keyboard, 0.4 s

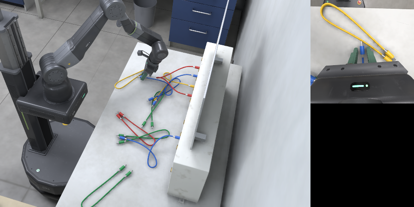R 14 1374 1372, -38 93 5, 14 0 99, 26. Base. Camera 2190, 5 76 65, 100 -6 0

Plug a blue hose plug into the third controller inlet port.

> s1 x26
